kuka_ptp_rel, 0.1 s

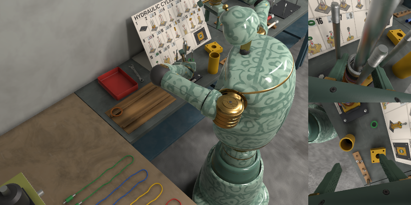R joints 96 92 -58 128 -131 148 103, 305 -410 298, 1 1 -100, 83 -56 0, 80. L joints 104 -11 -123 96 14 -36 -63, 403 -250 114, 31 -81 -50, -93 -36 0, 47. Torso joints 309. Base. Camera -11 1058 1271, 29 -62 -73, -92 -39 -4

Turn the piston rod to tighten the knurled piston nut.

R: PTP_REL {A1 -0.02, A2 -0.05, A3 -0.01, A4 -0.04, A5 -0.04, A6 0.01, A7 0.00}
L: PTP_REL {A1 -0.03, A2 -0.07, A3 -0.04, A4 -0.25, A5 -0.08, A6 0.21, A7 -0.01}
L: GRIP(37.1)
